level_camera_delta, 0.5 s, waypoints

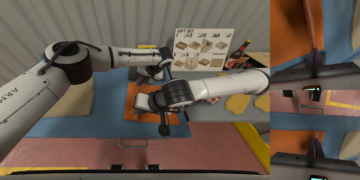R 14 408 214, -34 90 28, -93 -37 5, 4. L 25 407 414, -33 88 34, -93 -37 5, 4. Base. Head 0 49. Camera 1282, 0 75 66, 100 0 0

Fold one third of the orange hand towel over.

R524526496509503506497 L524527497512505506497 B500500500 E500500
